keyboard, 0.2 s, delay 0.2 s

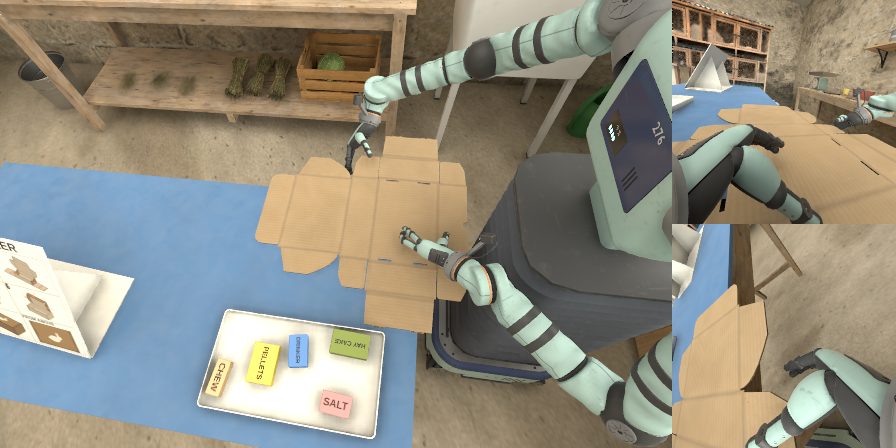R 9 823 654, 6 16 -99, -61 79 9, 81, tips 13 -11 103, 18 89 104, 4 89 105. L 161 786 405, 3 58 82, 99 9 -10, 81, tips 13 11 103, 17 -88 105, 4 -89 106. Base. Camera 1616, -6 87 49, 100 7 0

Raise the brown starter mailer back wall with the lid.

R> a3 s22 L> f9 w2 l1
